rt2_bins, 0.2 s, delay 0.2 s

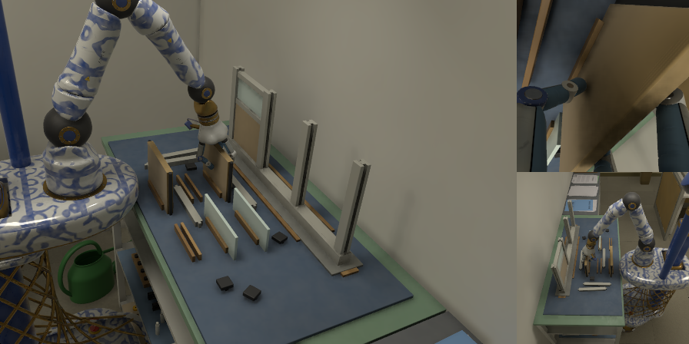R 480 1 97, 28 0 -96, 96 0 28, 45, tips 0 -31 146, 26 15 146, -26 15 147. Base. Camera -43 -1129 818, 43 74 -51, 89 -46 9

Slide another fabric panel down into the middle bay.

0 128 128 127 128 128 128 191 128 125 128 126 126 128 130 126 128 128 128 128
